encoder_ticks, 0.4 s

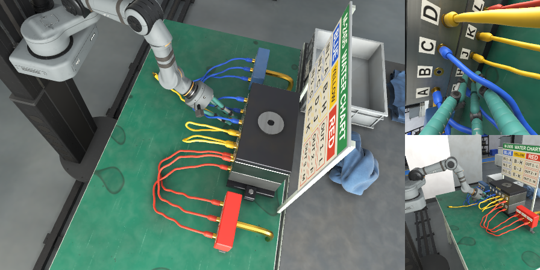R joints -56 75 69 98 -11 -49 -130, 737 3 73, 81 0 -58, -30 -86 -41, 21. Torso joints 833. Base. Camera 717 -647 1081, -6 48 -88, 97 23 6
1416,2906,2829,3159,1918,1494,569,21,833,0,0,2048

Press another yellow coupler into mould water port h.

1424,2891,2834,3143,1916,1506,570,10,833,0,0,2048
